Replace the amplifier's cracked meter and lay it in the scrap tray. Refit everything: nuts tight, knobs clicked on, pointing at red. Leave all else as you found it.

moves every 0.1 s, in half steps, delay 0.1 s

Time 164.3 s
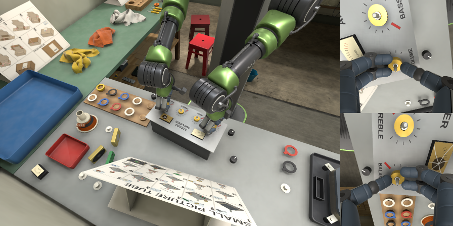C555 R491647364501600499485499401012t500485629i512514631m488515630e507558426 L536646336500600499567501575012t500515629i512486630m488486631e582558380

R498502503500358503500 L498500503502356501500
R498502503500358503500 L498500503502356501500
R499502502500358503500i500495497m500495498 L498500503500358503500
R499502502498356503500 L498500503499356502500
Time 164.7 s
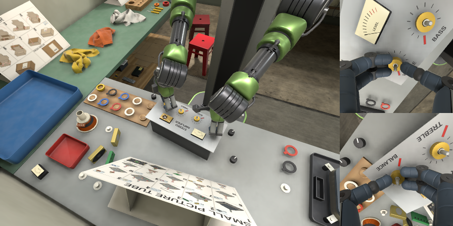C555 R491647364501600500563499422012t500485629i512514631m488515630e512561432 L535646336501600500490500599012t500515629i512486630m488486631e590561383

R499502502498356503500 L498500503499356502500
R499502502498356503500 L499500502499356502500
R499502502498356503500 L499500502498356503500
R499502502498356503500 L499500502498356503500
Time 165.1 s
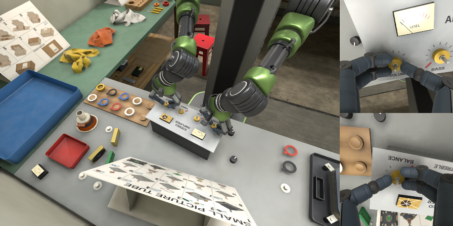C555 R491647364501600501600499494012t500485629i512514631m488515630e515565446 L535646336502600500419501559012t500515629i512486630m488486631e599565393

R500502503497356500500 L499500502498358503500
R500502503496364502500 L499500502498366503500
R499500502496402502500 L499500502498404503500
L499500502496448505500
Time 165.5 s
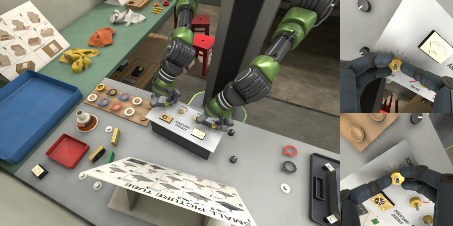C555 R491647363501600501576499565012t500485629i512514630m488515630e516566458 L535646336501600501401501487012t500515629i512486630m488486631e607566402

hold
hold
Rt500505498i500494496m500495497
L498500503498500499500t500495498i500506497m500507496
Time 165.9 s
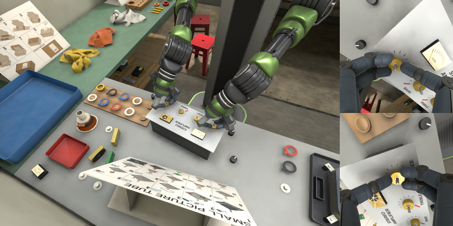C555 R491646363500600500571500571012t500485629i512514631m488515631e516566460 L535646336499600500402500479012t500515629i512486630m488486631e608566403

hold
hold
hold
Rt500503499i500497498m500497499 L499500502500502500500t500497499i500503499m500503498
R500502503500510500500t500500499i500499500m500499500 L499502502500510500500t500500499i500501500m500501500
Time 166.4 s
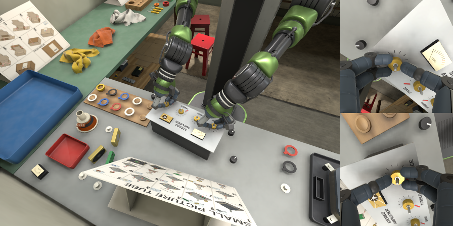C555 R491646363500600500571500571013t500485629i512514630m488515630e516566460 L535646336500600500402500480012t500515629i512486631m488486631e608566403

R499502504500548500500t500498500i500502500m500502500 L500502503500548500500t500502500i500498500m500499500
R499502504500590500500t500497500i500503500m500503500 L500502503500590500500t500503500i500497500m500497500
R499502504500622500500t500496500i500505500m500505500 L499502504500622500500t500504500i500495500m500495500
R499500502500634500500t500496500i500505500m500505500 L498500503500634500500t500505500i500495500m500494500
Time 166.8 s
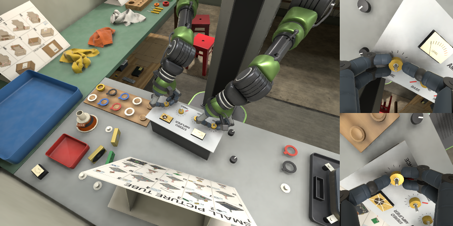C555 R491647364501600500593499537019t500481629i512517631m488518631e516566454 L535646336501600500402501520018t500518629i512483631m488483631e604566399

R499500502500638500500t500496500i500504500 L499500504502636501500t500505500
R499500502502638501500t500498500 L499498504502638501500t500502501
R499500504502638501500 L501500506503638500500
R499500504503638500500 L500500503501638498500
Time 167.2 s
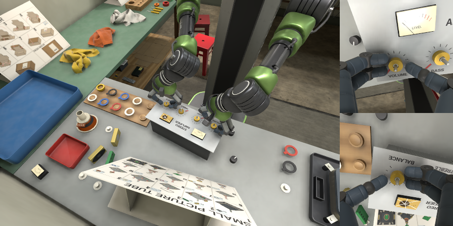C555 R491647364500600499591499459026t500478629i512521631m488521631e515563440 L535646336499600499447500584026t500522630i512479631m488479631e596563388

R499500504501638498500 L500500503501636498500
R500498503501636498500 L500498503501636498500
R502498504501636498500 L502498504500638497500
R502498504501636498500 L502498504500638497500
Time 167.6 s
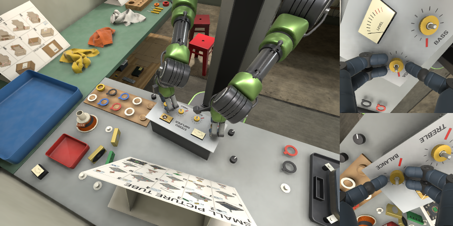C555 R491647364499600499534499406026t500478629i512521631m488521631e511559429 L535646336499600500523501597026t500522630i512479631m488479631e586559381

R501500506501638498500 L502500504500638497500
R501500506500638497500 L500500503500638497500
R500500503500638497500 L500500503500638497500
R500500503500638497500 L500498503500638497500
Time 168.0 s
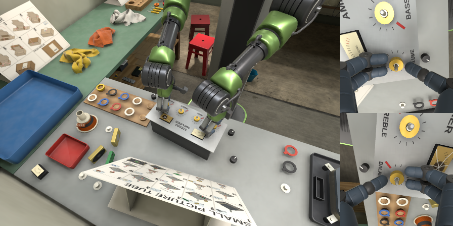C555 R491647364499600500455499411026t500478629i512521631m488521631e506558427 L535646336499600500586501550026t500522630i512479631m488479631e581558382

R500500503500638497500 L500498503498636499500
R500500503500638497500 L500500503498636499500
R502500504498638499500 L500502503498638499500
R500500503498638499500 L500500503498638499500
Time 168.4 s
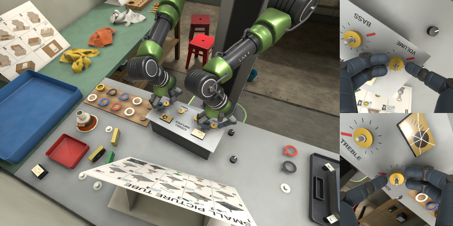C555 R491647364499600501404499470026t500478629i512521631m488521631e505561435 L535646336500600501596501473026t500522630i512479631m488479631e585561389

R500500503498638499500 L500500503497638500500
R499500502498638499500 L500500503497638500500
R498502503497638500500 L499502504499638502500
R498502503497636500500 L498502503499638502500
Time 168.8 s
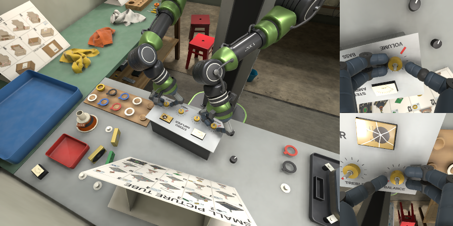C555 R491647363500600501413499549026t500478629i512521631m488521631e509565448 L536646336501600501547501412026t500522630i512479631m488479631e596565398

R498502503496636502500 L498500503499636502500
R499500502496630502500 L498500503498630503500
R500500500496592502500 L496500502498592503500
R498500499496550502500 L497500500
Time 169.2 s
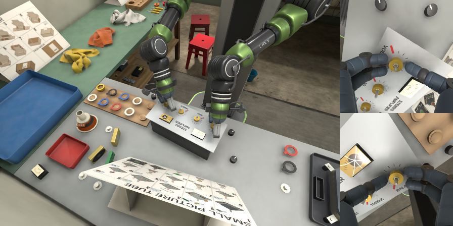C555 R491647364501600501468499595026t500478629i512521631m488521631e515566459 L536646336501600500475501403026t500522630i512479631m488479631e606566404

L497500500498516503500
hold
R498502503
hold
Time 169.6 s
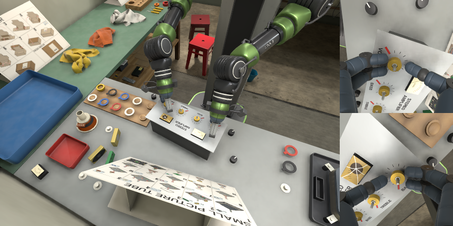C555 R491647363500600500476500597026t500478629i512521631m488521631e515566460 L535646335500600499468500405026t500522630i512479631m488479631e607566404

hold
hold
R499502504
R499502504
hold
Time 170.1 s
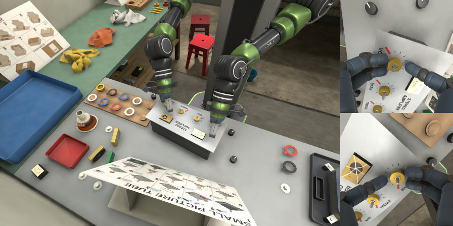C555 R491647363500600500475500597026t500478629i512521631m488521631e515566460 L535646335500600500468500405026t500522630i512479631m488479631e607566404

hold
R499500504500498500500t500504500i500496500m500496500 L499502504500498500500t500495500i500504500m500505500
R499500504500496500500t500505500i500495500m500495500 L499502504500496500500t500494500i500505500
R499500504500494500500i500495500m500495500 L499502504500494500500t500494500i500505500m500505500
R499502502500494500500t500505500i500495500m500495500 L499500504500494500500t500494500i500505500m500506500
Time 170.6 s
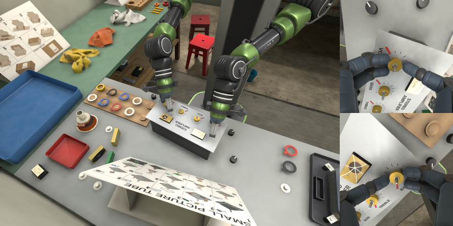C555 R491646364500600500474500596018t500482629i512517631m488517631e515566460 L535646335500600500470500405016t500517630i512484631m488483631e607566404

R499502502500494500500t500499500i500495500m500495500 L499500504500494500500t500499500i500505500m500506500
R499502504500490500500t500499500i500495500m500495500 L499500504500490500500t500498498i500501499m500501499
R499502504498472499500t500501499i500499499m500500499 L499502504500472500500t500495496i500502498m500503497
R500502503498448499500t500505498i500498499m500499499 L499502502500448500500t500491494i500503497m500504496
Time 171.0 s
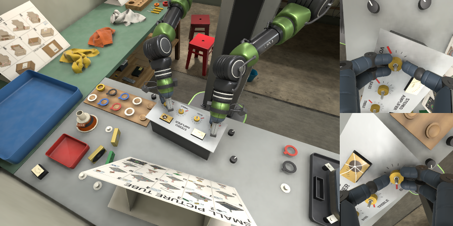C555 R491646364500600500467500594015t500481630i512514631m488513631e515566460 L535646336500600500476500403014t500516630i512485631m488485631e606566404

R500502503500414500500t500508497i500497498m500497498 L500502503501414498500t500492495i500504498m500505497
R500502503500386500500t500508496i500495497m500496498 L499500504500386500500t500493496
R499502504500366500500 L499500504500366500500m500506497
R499502504501360498500t500506497i500494497m500496498 L499500504498360499500t500495498
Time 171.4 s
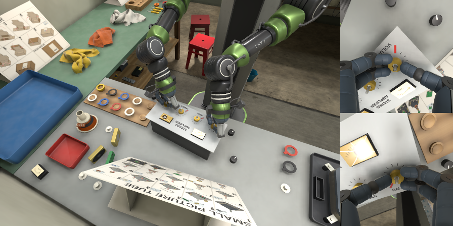C555 R491647364499600500420499560012t500485628i512514631m488513630e511565452 L536646336499600501533501406012t500514628i512486630m488484631e599565399

R499500504501358498500 L498500503500358497500
R499500504501358498500 L498500503500358497500
R499500504501358498500 L498500503501356498500
R499500504501358498500 L498500503501356498500
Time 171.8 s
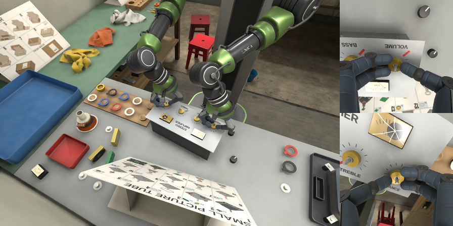C555 R491647364499600499402499482012t500485628i512514631m488513630e506562438 L536646336499600500592501461012t500514628i512486630m488484631e587562391

R501500506503358500500 L498500503501356498500
R501500506502358501500 L499500502501358498500
R501500506502358501500 L499500502501358498500
R499502504500360500500 L499500502500358500500
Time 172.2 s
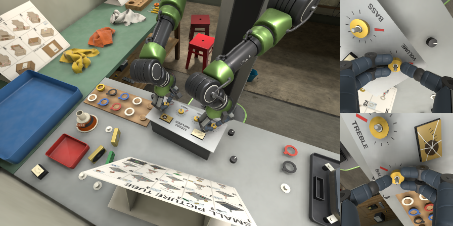C555 R491646364499600499447499415012t500485628i512515631m488513630e506558428 L536646336500600499591500541012t500514628i512486630m488485631e581558383

R499502504503360500500 L499500502500356500500
R499502504502358501500 L499500502502356501500
R499502504502358501500t500504499i500493496m500495497 L499500502502356501500
R499502504500358500500 L499500502502356501500
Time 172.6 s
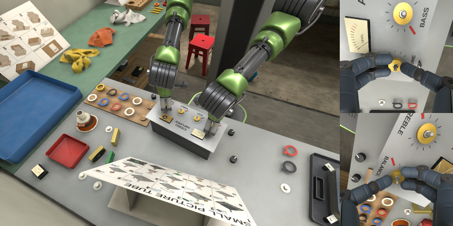C555 R491646364500600500527500404012t500485628i512515631m488513630e510559428 L535646336501600499531500595012t500514628i512486630m488485631e585559380

R499502504500358500500 L499502502500356503500
R499502504499356502500 L499502502500356503500
R501502506499356502500 L499502502499356502500
R501502506499356502500 L499502502499356502500
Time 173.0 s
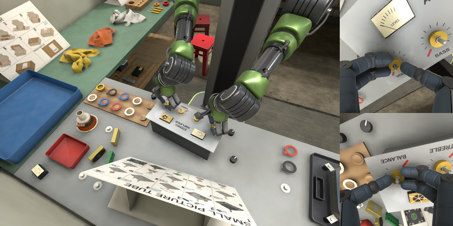C555 R491646364501600500589500455012t500485629i512515631m488513630e514563439 L535646336501600500450501587012t500514628i512486630m488485631e595563387

R501502506497358500500 L500500503499356502500
R499502504497358500500 L500500503498356503500
R501502506497358500500 L500500503498358503500t500495499i500504497m500506496
R499502504497364500500 L499498502498364503500
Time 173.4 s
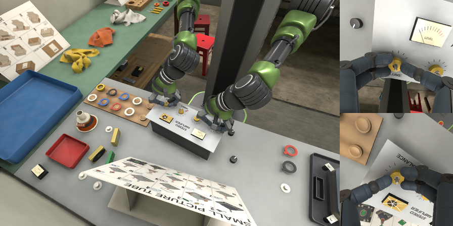C555 R491646363500600502594499535012t500485629i512514631m488513630e516566453 L535646336502600500402501522012t500515628i512486630m488485631e604566398

R499500504494404501500 L498492503498404503500
R498500503494448501500 L498482503498448503500
L498470503
R498502503 L499460502t500494497i500503499m500505499
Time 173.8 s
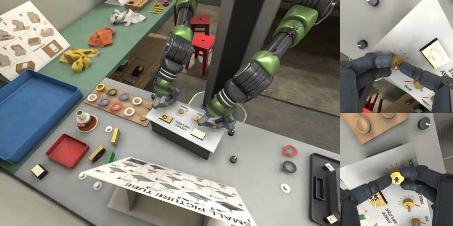C555 R491646363499600501570500571012t500485629i512514631m488513630e516566460 L535643336500600501402500479009t500513629i512488629m488486629e608566404

L508462499498494499500
L524472495498488499500t500493496
L546486489500478500500i500504499m500505498
L563496482500468500500
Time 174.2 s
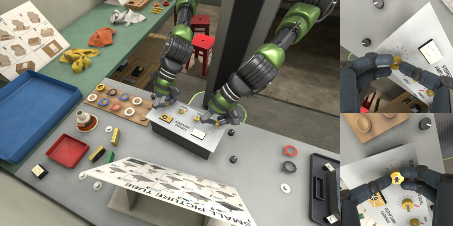C555 R491646363499600500570500571012t500485629i512514631m488513630e516566460 L539638335500600500404500474009t500512629i512487630m488486631e610567406

L578504476500460500500
L583512475498458499500
L581534475498460499500
L571562478498464499500
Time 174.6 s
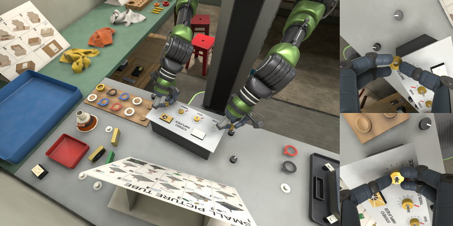C555 R491646363499600500570501571012t500485629i512514631m488513630e516566460 L552640330499600500412500452009t500512629i512487630m488486631e614566411

L550592487498474499500
L528612493
L510620500
L502618501
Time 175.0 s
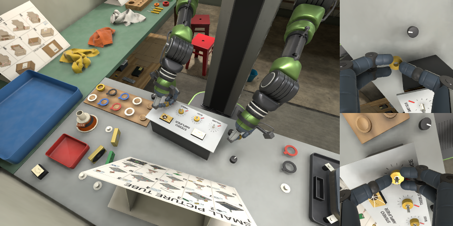C555 R491646363499600500570501571012t500485629i512514631m488513630e516566460 L559657328500600500418500442009t500512629i512487630m488486631e612567409

L499604504
Rm500494496 L498584503m500507497
L499562504
L499546504
